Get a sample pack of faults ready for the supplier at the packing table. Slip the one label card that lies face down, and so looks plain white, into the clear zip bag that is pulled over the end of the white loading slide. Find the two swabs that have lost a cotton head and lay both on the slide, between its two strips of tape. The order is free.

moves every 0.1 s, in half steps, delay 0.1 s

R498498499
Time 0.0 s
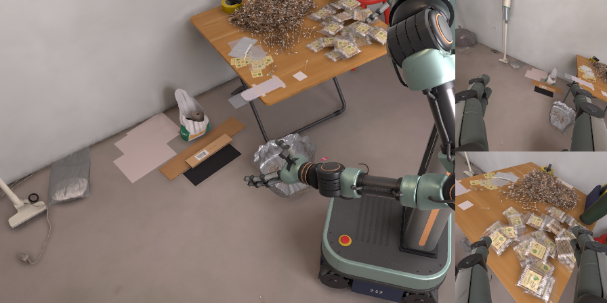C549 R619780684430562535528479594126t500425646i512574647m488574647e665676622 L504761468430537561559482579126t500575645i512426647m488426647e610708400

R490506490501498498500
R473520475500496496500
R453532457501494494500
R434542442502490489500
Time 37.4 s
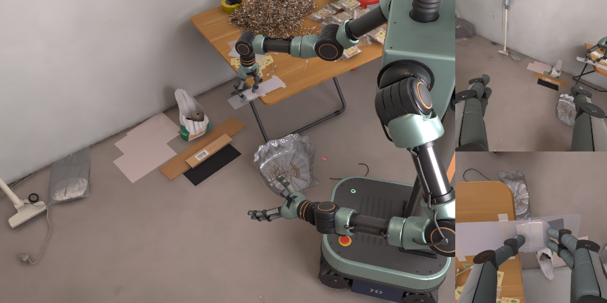C549 R491822613499600500413499451033t500482646i512532647m488533647e565749586 L503804468430537561559482579126t500575645i512426647m488426647e610751400

Rt500500501
hold
Rt500506500
Rt500511499
Rt500513498
Rt500510498
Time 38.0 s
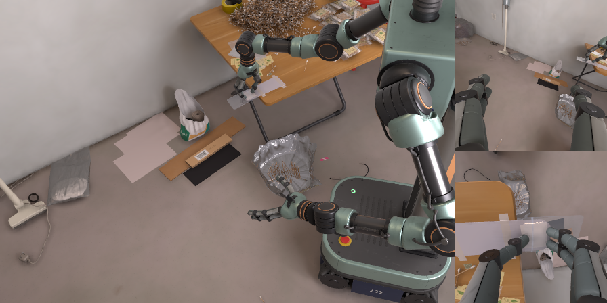C549 R491822614499600500413499451025t500491645i512532647m488533647e565749586 L503804468430538561559482579126t500575645i512426647m488426647e610751400

Rt500502499
Rt500495500
Rt500492501
Ri500501500
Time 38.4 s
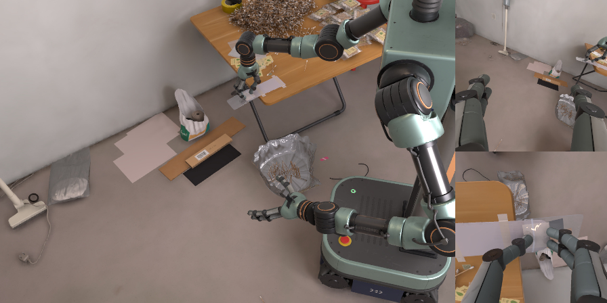C549 R491823613499600500413499451023t500493644i512532647m488534647e565749586 L503804468430538561559482579126t500575645i512426647m488426647e610751400

hold
Rt500496501
Rt500494502
Rt500492503
Rt500491503i500499500
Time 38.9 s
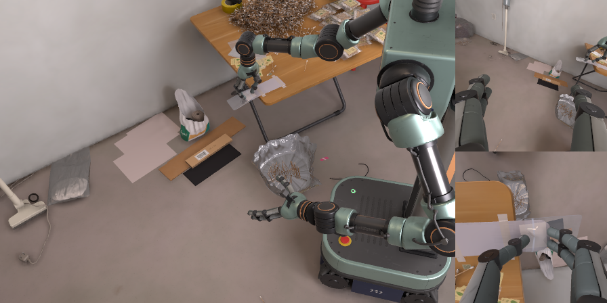C549 R491823613499600500413499451028t500489645i512533647m488534647e565749586 L503804468430538561559482579126t500575645i512426647m488426647e610751400

Rt500491504
hold
Rt500495503
Rt500499501
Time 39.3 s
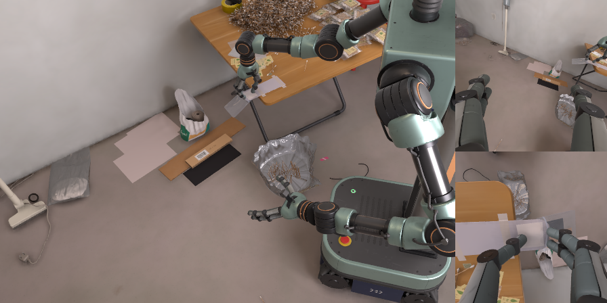C549 R491822613499600500413499451031t500484647i512533647m488533647e565749586 L503804468430537561559482579126t500575645i512426647m488426647e610751400

Rt500502499
Rt500505497
Rt500507496
Rt500506496
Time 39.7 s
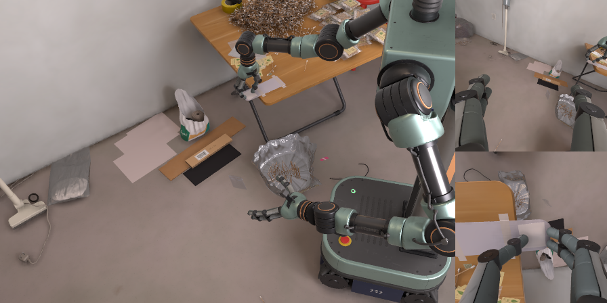C549 R491823614499600500413499451027t500488645i512533647m488533647e565749586 L503804468430538561559482579126t500575645i512426647m488426647e610751400

Rt500501499
Rt500497502i500501500
Ri500502501
Rt500497502
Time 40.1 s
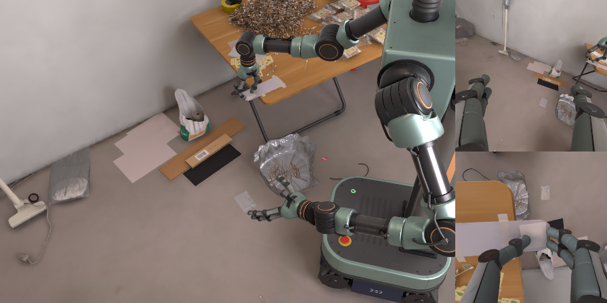C549 R491823613499600500413499451025t500490644i512532646m488533647e565749586 L503804468430538561559482579126t500575645i512426647m488426647e610751400

Ri500503501
hold
R503502499
R503498499
R503494499i500503500
R502488501i500501500
R502480501i500499500
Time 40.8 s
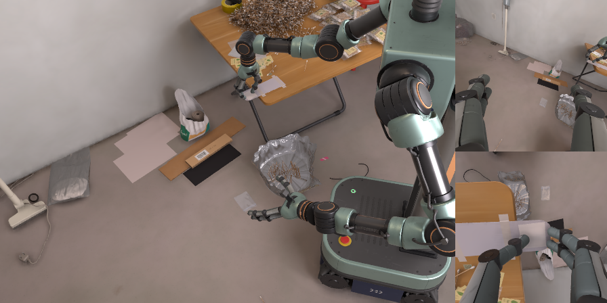C549 R491822613499600499413499451028t500488645i512535647m488533647e565749586 L503804468430538561559482579126t500575645i512426647m488426647e610751400

R502472501i500498500
R500472500
hold
hold
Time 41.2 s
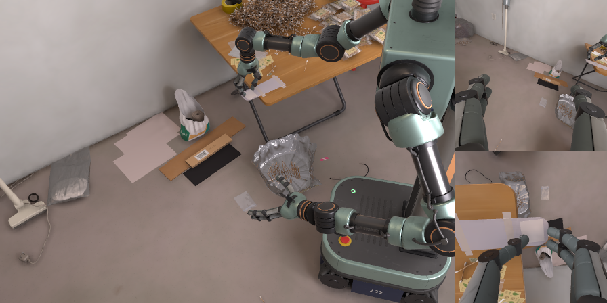C549 R491818613499600500413499451028t500488645i512534647m488533647e566750586 L503804468430538561559482579126t500575645i512426647m488426647e610751400

R503498499
hold
hold
R496484479500500504500t500482500i500495499m500496500 L483482506501500505500
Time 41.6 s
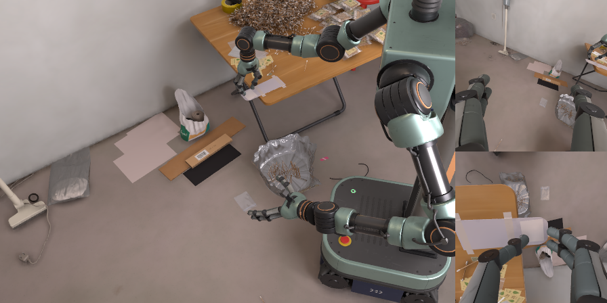C549 R491817613499600500413499451028t500488645i512534647m488533647e566750586 L503804468430538561559482579126t500575645i512426647m488426647e610751400

R492472454501502510500t500478500i500500499m500500499 L461466512503500511500
R486468428501502514500m500501500 L444450517504500516500
R482468411501500519500i500502500m500502500 L435438520507500520500
R479476405500500521500 L432430521507500520500
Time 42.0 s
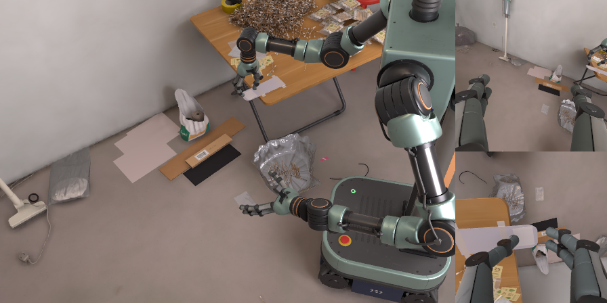C549 R490813604492600500413493451046t500469646i512532646m488532646e570755580 L496797470428531562560485578126t500575645i512426647m488426647e606754401

R481486401500502521500 L432426521507500520500
R481492401501502519500 L437424521507500520500
R482494411502500517500 L442426520505500519500
R489494450500500512500 L468452512504498514500
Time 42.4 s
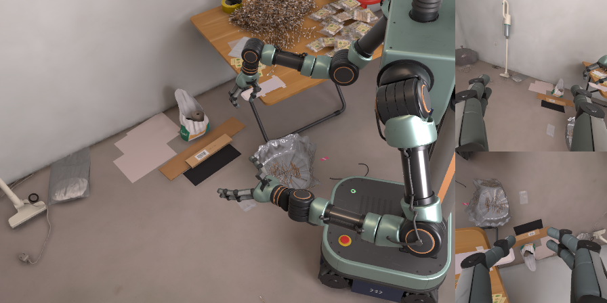C549 R485809583478597500414480452050t500466645i512533646m488533647e575761564 L481782475424517563562490578126t500575645i512426647m488426647e596758404

L491484504
R502500501 L502496501500500500500
L503498502
hold
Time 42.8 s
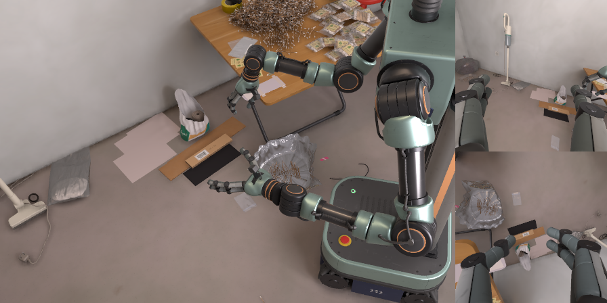C549 R484809576473596500415476452050t500466645i512533646m488533647e576762558 L476776476423512563562493578126t500575645i512426647m488426647e592760405

hold
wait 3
L503496499
hold
hold
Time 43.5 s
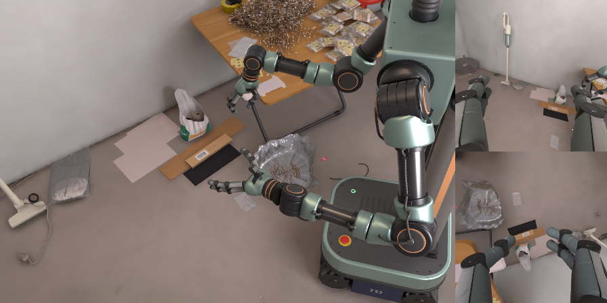C549 R483809576473596500416476452050t500466645i512533646m488533647e576762558 L476776476423512563562492578126t500575645i512426647m488426647e592759405

L502498501
hold
R499500497499500497500 L496490502501500503500
R492504493501500491500 L485474505502500508500
R486510492501500487500 L473458510503500511500
R481514489500500484500 L465444512504500514500
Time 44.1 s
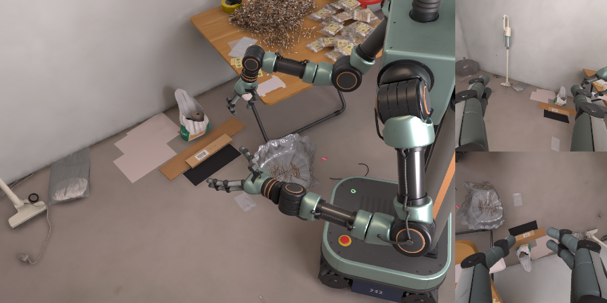C549 R483809576476597500415479452050t500466645i512533646m488533647e574760559 L475773476423510563563494578126t500575645i512426647m488426647e591760405

R479514488499500481500 L464434514504500516500
R479512488499500481500 L465430512504500516500
R483512490500500484500 L471436511505500515500
R488510493500500488500 L479450509505500512500
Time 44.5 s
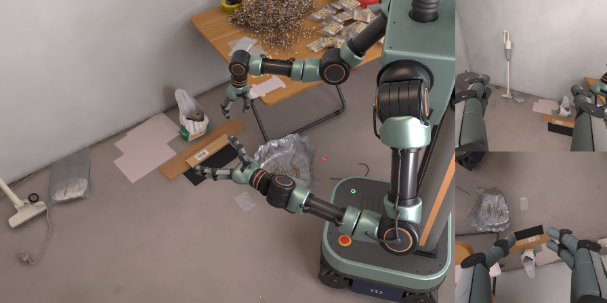C549 R478813573489599501413491452050t500466645i512533646m488533647e563752560 L467760479422499563563498577126t500575645i512426647m488426647e584762408

R494504494 L488468505
R499498497501500498500 L496484502501500503500
R503498499500500500500
hold
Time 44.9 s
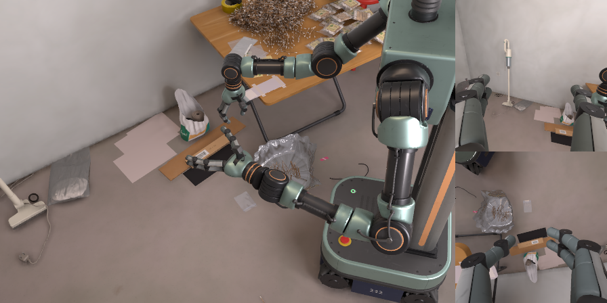C549 R477814572495600501412496452050t500466645i512533646m488533647e558747561 L463753480423494563563500577126t500575645i512426647m488426647e580762408

hold
hold
hold
R502502501 L503502499
R502508501e496506502 L503508499e499510502
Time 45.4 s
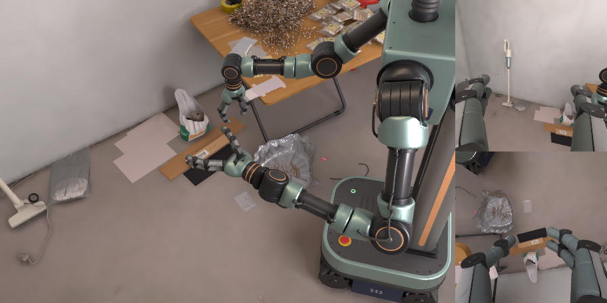C549 R477814572495600501412496452050t500466645i512533646m488533647e558747562 L463753480423494563563500577126t500575645i512426647m488426647e580762409

R502514501e497516501 L502514501e499520502
R502520501e497524501 L502520501e499528502
R502526501e497528501 L502526501e499532502
R503534499e497534501 L502534501e499538502
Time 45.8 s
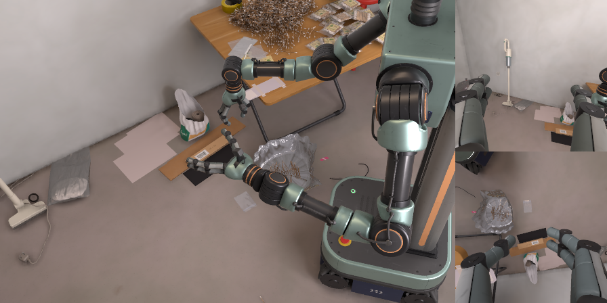C549 R477818572495600501412496452050t500466645i512533646m488533647e558751562 L463756480423494563563500577126t500575645i512426647m488426647e580766409

R503540499e497536501 L502540501e501542503
R500544500e496536502 L503544499e501542505
R502546501e495536504 L503548499e501544505
R502544501e496538502 L502544501e500544504
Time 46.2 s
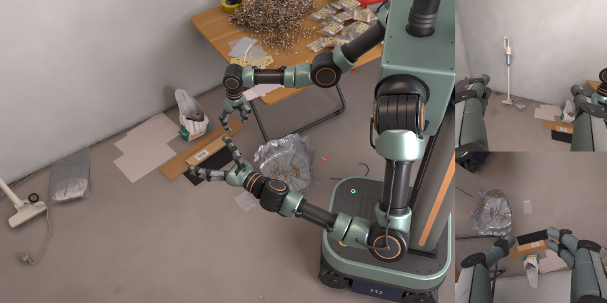C549 R476827572495600501412496452050t500466645i512533646m488533647e558759562 L463765480423494563563500577126t500575645i512426647m488426647e580774409

R502540501e497538501 L502538501e499542502
R502538501e497538501 L503536499e499540502
R502534501e497538501 L503536499e498540499
R502534501e497538501 L502536501e497542501
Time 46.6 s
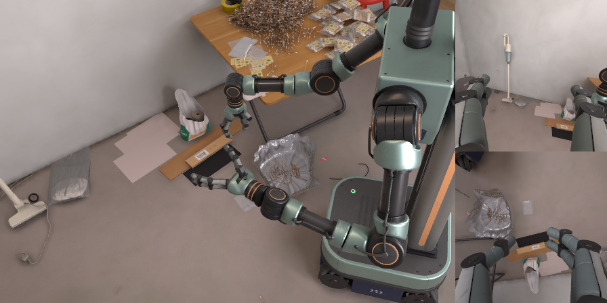C549 R477837572495600501412496452050t500466645i512533646m488533647e558767562 L463775480423494563563500577126t500575645i512426647m488426647e581783410

R500538500e497538501 L502538501e499542502
R501542498e497540501 L502540501e499544502
R503538499e497540501 L500540500e499544502
R502534501e499538502 L500534500e497540501
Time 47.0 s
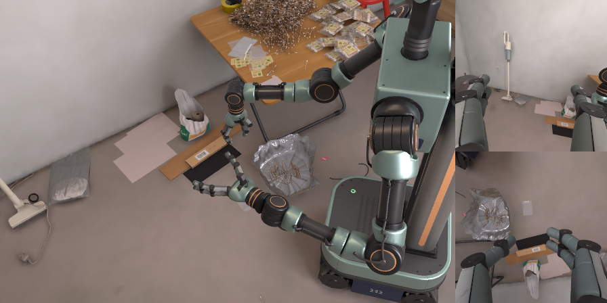C549 R476846572495600501412496452050t500466645i512533646m488533647e558776562 L463784480423494563563500577126t500575645i512426647m488426647e581792410

R502538501e497536501 L503538499e499540502
R502540501e497538501 L503540499e501540503
R502538501e497538501 L502538501e501540503
R502538501e497538501 L502536501e499542502
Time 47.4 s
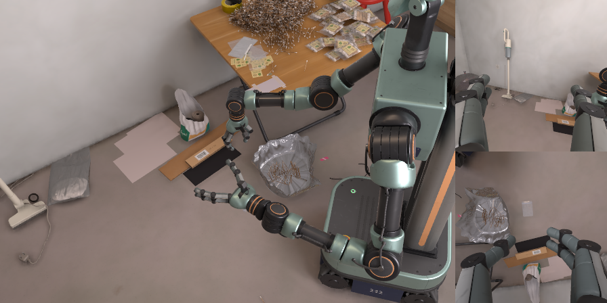C549 R477854572495600501412496452050t500466645i512533646m488533647e558785562 L463793480423494563563500577126t500575645i512426647m488426647e581801410

R502538501e497540501 L502536501e500542500
R502536501e497540501 L503538499e498542499
R503536499e497538501 L503536499e498540499
R501538498e497538501 L502538501e499542502
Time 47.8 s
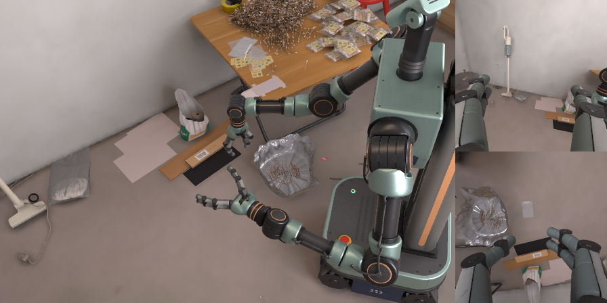C549 R477863572495600501412496452050t500466645i512533646m488533647e558794562 L463801480423494563563500577126t500575645i512426647m488426647e581809409

R500540500e497538501 L500540500e500542504
R502538501e497538501 L500538500e499542502
R502538501e499540502 L502538501e499542502
R502536501e497540501 L502536501e500542500
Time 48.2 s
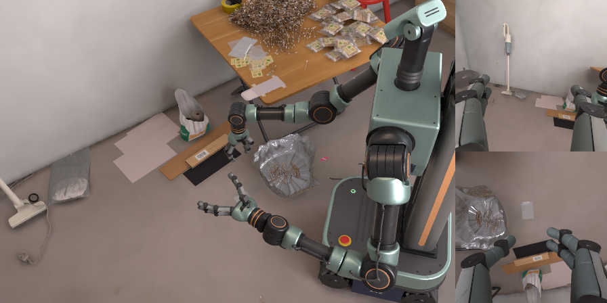C549 R477872572495600501412496452050t500466645i512533646m488533647e558802562 L463810480423494563563500577126t500575645i512426647m488426647e581818410

R500538500e497538501 L503538499e500542500
R500540500e497538501 L503540499e499542502
R502538501e497540501 L502538501e499542502
R503538499e500540500 L500538500e499542502
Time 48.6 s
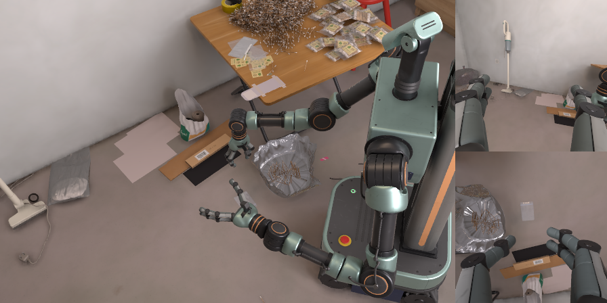C549 R476881572495600501412496452050t500466645i512533646m488533647e558811562 L463819480423494563563500577126t500575645i512426647m488426647e581827409

R503538499e497538501 L500536500e499540502
R500538500e497538501 L502538501e499542502
R500538500e497540501 L502538501e499542502
R502540501e499540502 L503540499e500542500
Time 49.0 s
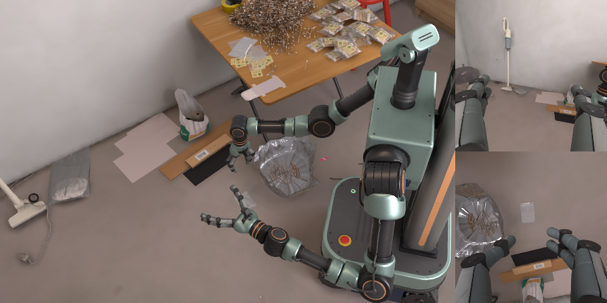C549 R477889572495600501412496452050t500466645i512533646m488533647e558820562 L463828480423494563563500577126t500575645i512426647m488426647e580836410

R502540501e499540502 L501540498e500542500
R502538501e497538501 L500538500e499542502
R500536500e497538501 L502536501e499540502
R500538500e497538501 L502538501e499542502
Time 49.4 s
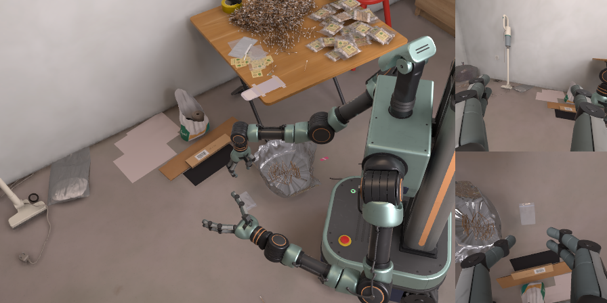C549 R477898572495600501412496452050t500466645i512533646m488533647e558829562 L463837480423494563563500577126t500575645i512426647m488426647e580845409

R501534498e500540500 L502536501e500540500
R503532499e500540500 L500530500e497540498
R502524501e500540500 L500524500e496536495
R502518501e500528500 L502518501e498528496
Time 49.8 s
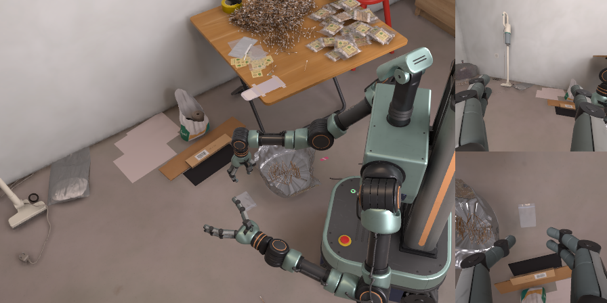C549 R477906572495600501412496452050t500466645i512533646m488533647e558838562 L463845480423494563563500577126t500575645i512426647m488426647e580853409

R501512498e497514501 L502510501e500516500
R500504500e497502501 L503504499e501506503
hold
hold
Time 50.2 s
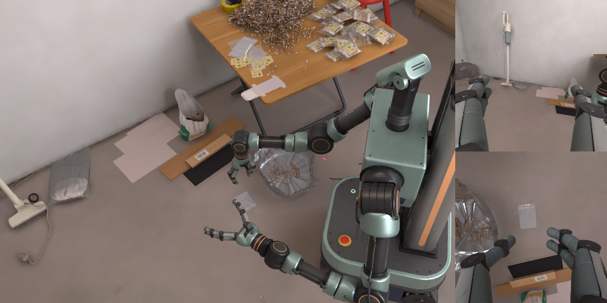C549 R477909572495600501412496452050t500466645i512533646m488533647e558842562 L463848480423494563563500577126t500575645i512426647m488426647e580857409

hold
R502502501 L500500500
R502510501e499510502 L500508500e499512502
R503522499e497524501 L502522501e499526502
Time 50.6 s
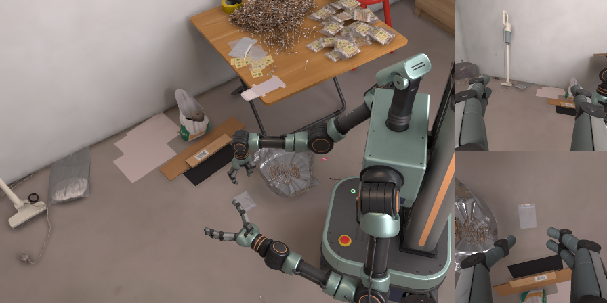C549 R477910572495600501412496452050t500466645i512533646m488533647e558842562 L463848480423494563563500577126t500575645i512426647m488426647e580857409

R501536498e497534501 L502536501e501538503
R500546500e497538501 L502546501e501544505
R500550500e496540502 L500550500e501546505
R500544500e497538501 L500544500e502544504
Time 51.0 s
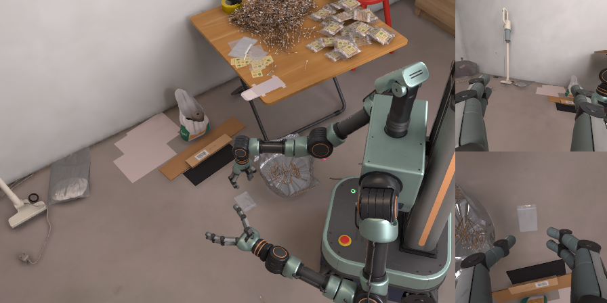C549 R477919572495600501412496452050t500466645i512533646m488533647e558849562 L463857480423494563563500577126t500575645i512426647m488426647e580864409

R500536500e499538502 L502536501e499540502
R500536500e499538502 L502536501e500540500
R502538501e499540502 L501538498e500540500
R502538501e499538502 L501538498e500540500
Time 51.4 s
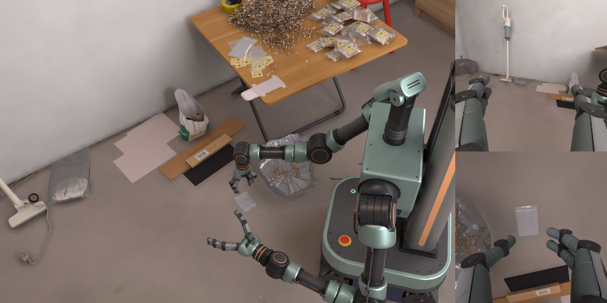C549 R477928572495600501412496452050t500466645i512533646m488533647e558857562 L463866480423494563563500577126t500575645i512426647m488426647e581873410

R500536500e499538502 L500536500e499540502
R500538500e497538501 L502536501e499542502
R500538500e498540499 L502536501e500542500
R500538500e500540500 L500538500e500542500
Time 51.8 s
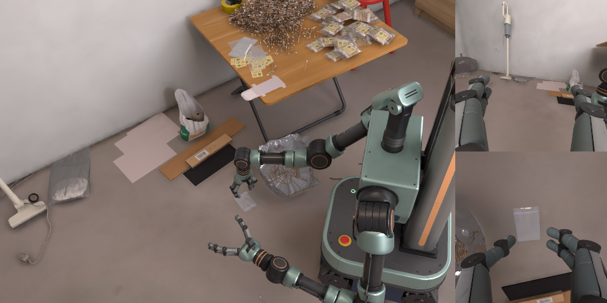C549 R477937572495600501412496452050t500466645i512533646m488533647e558866562 L463875480423494563563500577126t500575645i512426647m488426647e580882410

R501534498e500540500 L500536500e498540499
R501528498e501542498 L500528500e498538496
R500514500e500528500 L502512501e496526495
L502502501
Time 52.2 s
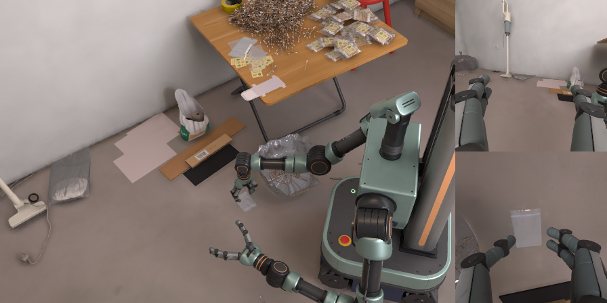C549 R477944572495600501412496452050t500466645i512533646m488533647e558875562 L463882480423494563563500577126t500575645i512426647m488426647e580891409

hold
hold
hold
hold
Rt500495500i500517500m500517500
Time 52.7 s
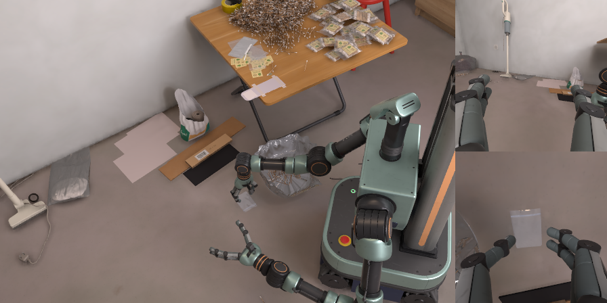C549 R477944572495600501412496452050t500466645i512533646m488533647e558877562 L463882480423494563563500577126t500575645i512426647m488426647e580892409

hold
Ri500517500m500517500
Ri500513499m500513499
Ri500509500m500509500
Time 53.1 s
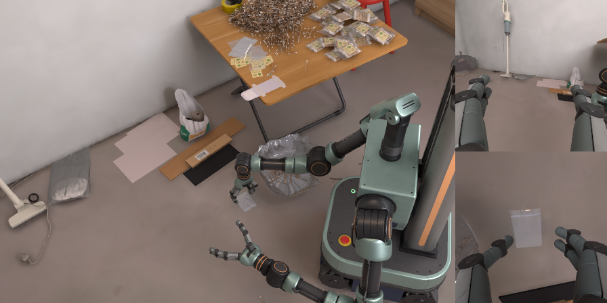C549 R477944572495600501412496452069t500462645i512549647m488548647e558877562 L463882480423494563563500577126t500575645i512426647m488426647e580892409

hold
hold
hold
hold
R506514506499500497500
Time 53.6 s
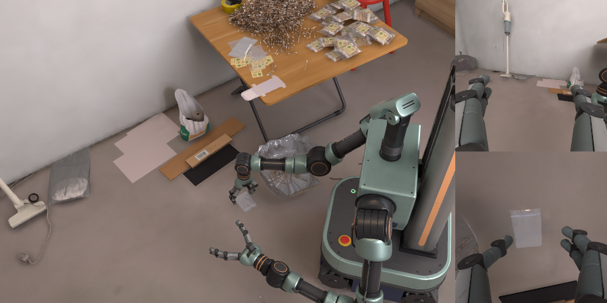C549 R477944572495600501412496452079t500461645i512557647m488557647e558877562 L463882480423494563563500577126t500575645i512426647m488426647e580892409

R512528511500498496500
R514534515500496496500
R510530515499496497500
R507528508
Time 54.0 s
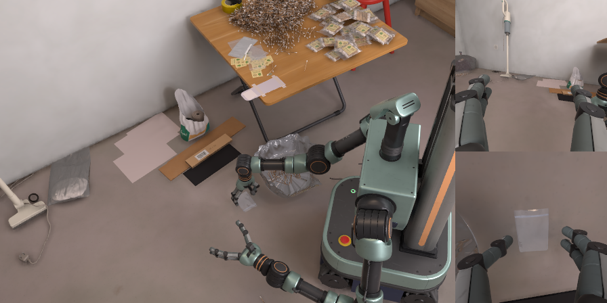C549 R479950574498600501413499450079t500461645i512557647m488557647e558876564 L463882480423494563563500577126t500575645i512426647m488426647e580892409

R503522502
R502516501
R500508500
R500502500
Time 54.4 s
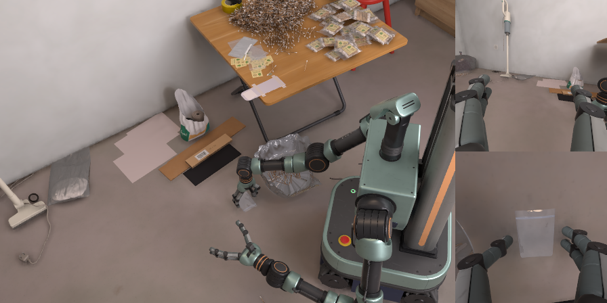C549 R479955575498600501413499450079t500461645i512557647m488557647e557875565 L463882480423494563563500577126t500575645i512426647m488426647e580892409

R500500500
hold
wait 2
R500500500
R500502500
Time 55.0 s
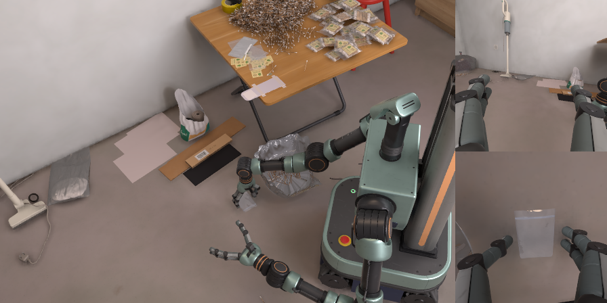C549 R479955575498600501413499450079t500461645i512557647m488557647e556874565 L463882480423494563563500577126t500575645i512426647m488426647e580892409

R500504500
R502504501
R502504501
R500504500
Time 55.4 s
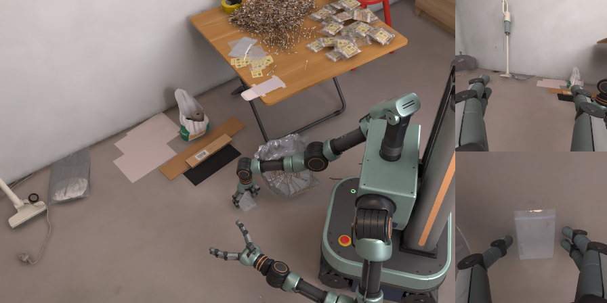C549 R479956575498600501413499450079t500461645i512557647m488557647e556874566 L463882480423494563563500577126t500575645i512426647m488426647e580892409

R500504500
R500502500
R500502500
R500502500
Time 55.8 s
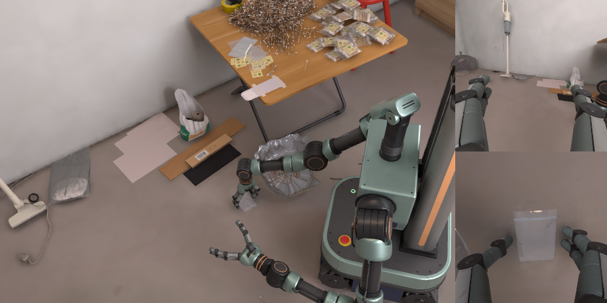C549 R479957575498600501413499450079t500461645i512557647m488557647e555873566 L463882480423494563563500577126t500575645i512426647m488426647e580892409

R500504500
R500504500
R503504499
R503504499
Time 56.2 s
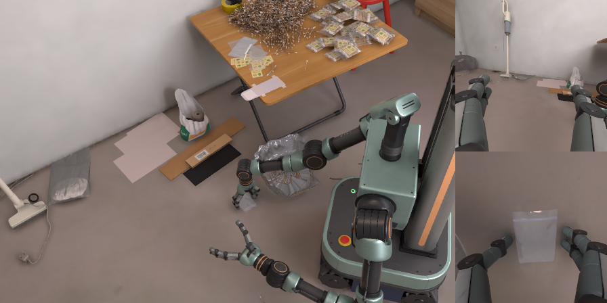C549 R479959575498600501413499450079t500461645i512557647m488557647e554872566 L463882480423494563563500577126t500575645i512426647m488426647e580892409

R500504500
R500498500
hold
Rt500501501
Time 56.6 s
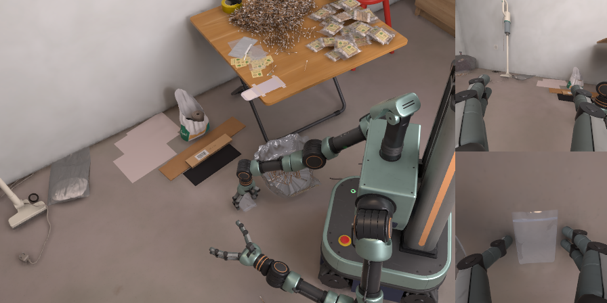C549 R479959575498600501413499450079t500461645i512557647m488557647e554871567 L463882480423494563563500577126t500575645i512426647m488426647e580892409

hold
Rt500502501
Rt500503500
Rt500505499
R500498500500500500500t500506497
R500498500501500498500t500505497
Rt500500499
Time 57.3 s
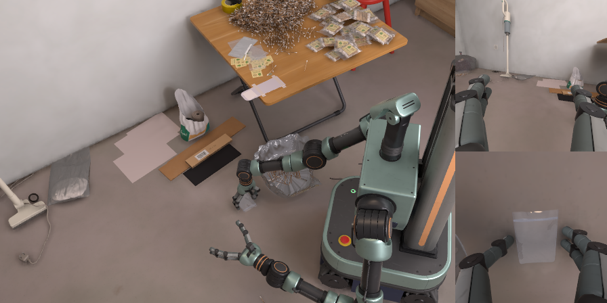C549 R479959575499600501413499450075t500465645i512557647m488557647e554871567 L463882480423494563563500577126t500575645i512426647m488426647e580892409

Rt500496501
Rt500495502
hold
Rt500504501i500492500m500492500
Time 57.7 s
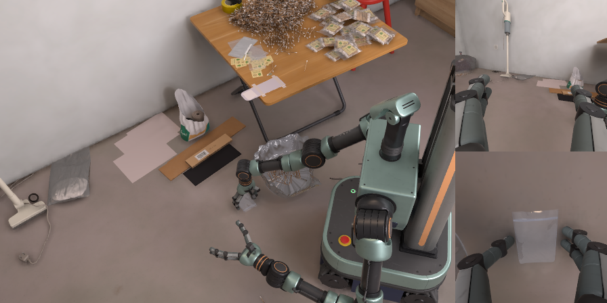C549 R479959575499600501413500450078t500463645i512557647m488557647e553870567 L463882480423494563563500577126t500575645i512426647m488426647e580892409

Rt500506500
hold
hold
hold
